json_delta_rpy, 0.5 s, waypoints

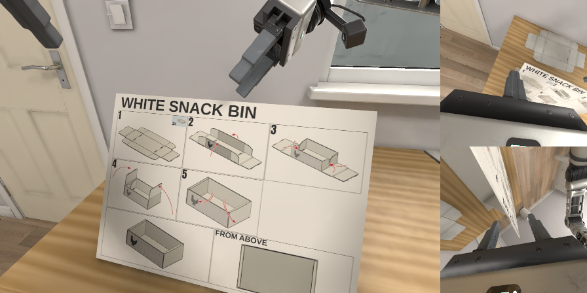R 460 -19 1075, -29 63 -72, -85 18 50, 60. L 436 243 1138, 58 1 -82, 1 -100 0, 0. Base. Camera 131 3 1143, 87 3 -48, 4 -100 0

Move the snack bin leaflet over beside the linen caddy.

{"right": {"position": {"x": -7.4, "y": 28.7, "z": -43.4}, "rotation": {"roll": 0.0, "pitch": -0.3, "yaw": 0.5}, "grip": 0.31}, "left": {"position": {"x": -0.2, "y": -0.2, "z": 0.0}}, "base": {"forward": -0.1, "left": 0.0, "turn_left": 0.0}}
